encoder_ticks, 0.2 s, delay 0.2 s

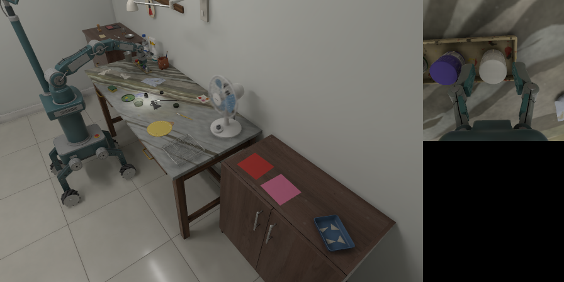R joints -10 66 47 -2 54 8, 746 126 39, 23 1 -97, 5 -100 0, 42. Base. Camera -68 -2006 1138, 43 61 -67, 81 -58 0
1932,2798,2586,2026,2659,2142,42,0,0,2048

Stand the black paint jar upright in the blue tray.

1931,2792,2585,2025,2666,2143,42,0,0,2048
